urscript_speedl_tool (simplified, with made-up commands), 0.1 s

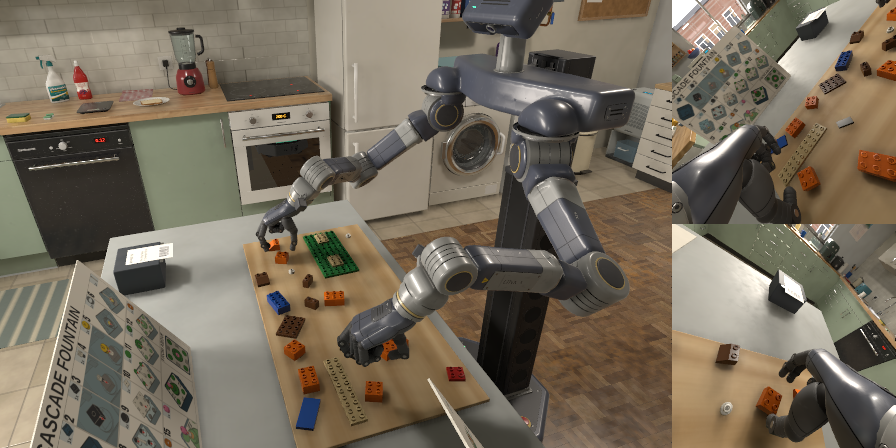R -172 643 1075, 0 100 0, -99 0 11, 54, tips 15 12 124, 24 82 125, 6 82 125, -10 40 66, -21 39 60. L 49 601 605, 1 100 0, 100 -1 -5, 32, tips 16 -14 108, 16 -79 109, 6 -44 74, -10 -40 66, -21 -39 60. Base. Camera 699, -1 47 88, 100 3 0

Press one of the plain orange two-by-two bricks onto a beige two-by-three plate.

right: speedl(in_tool([0.000, -0.009, 0.055, 0.00, -0.01, 0.04]), a=5)
right: rq_move(138)
right: set_thumb([0.000, 0.000, 0.000])
right: set_index([0.000, 0.000, 0.000])
right: set_middle([0.000, 0.000, 0.000])
right: set_ring([0.000, 0.000, 0.000])
right: set_little([0.000, 0.000, 0.000])
left: speedl(in_tool([0.000, 0.000, 0.000, 0.00, 0.00, 0.00]), a=5)
left: rq_move(168)
left: set_thumb([0.000, 0.000, 0.000])
left: set_index([0.000, 0.000, 0.000])
left: set_middle([0.000, 0.000, 0.000])
left: set_ring([0.000, 0.000, 0.000])
left: set_little([0.000, 0.000, 0.000])
set_base([0.000, 0.000, 0.00])
